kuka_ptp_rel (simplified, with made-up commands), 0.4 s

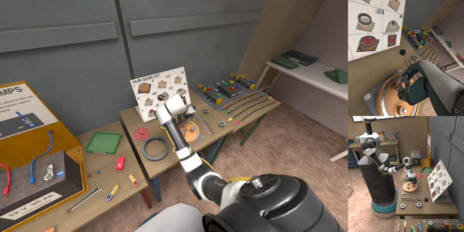R joints 24 10 98 -25 -101 57, 490 -379 92, 0 0 -100, 38 -93 0, 36, tips 16 20 124, 23 71 125, 6 70 125, -10 43 56, -22 41 51. Torso joints 292. Base. Camera 100 -48 648, 57 -39 -72, -53 -85 4

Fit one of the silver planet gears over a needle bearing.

PTP_REL {A1 -0.98, A2 -0.30, A3 -1.10, A4 -0.15, A5 1.83, A6 1.01}
GRIP(20.9)
SET_middle({middle_x 0.3, middle_y -0.2, middle_z 1.1})
